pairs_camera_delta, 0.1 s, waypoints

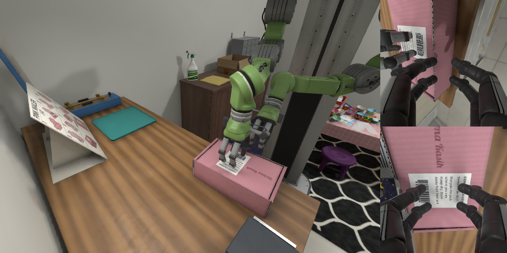R 147 102 585, -1 86 52, -63 40 -67, 52, tips 19 -36 146, 18 32 146, -18 31 145, -18 -31 145. L 253 67 653, -37 93 2, 49 18 86, 23, tips 18 20 146, 18 -19 146, -18 -19 146, -18 19 146. Base. Camera 1287, -1 -84 -54

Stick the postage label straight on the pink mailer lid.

R: position x=+2 y=-1 z=+2 rotation rx=+0.9 ry=+0.5 rz=-0.5 grip=+12 thumb thumb_x=+0 thumb_y=-2 thumb_z=+1 index index_x=+0 index_y=+6 index_z=+1 middle middle_x=+0 middle_y=+6 middle_z=+1 ring ring_x=+0 ring_y=-7 ring_z=+1 | L: position x=+30 y=-1 z=-36 rotation rx=+2.0 ry=+1.2 rz=-1.9 grip=+7 thumb thumb_x=+0 thumb_y=+2 thumb_z=+0 index index_x=+0 index_y=-3 index_z=+0 middle middle_x=+0 middle_y=-3 middle_z=+0 ring ring_x=+0 ring_y=+3 ring_z=+0 | base forward=+1 left=-1 turn_left=+0.0
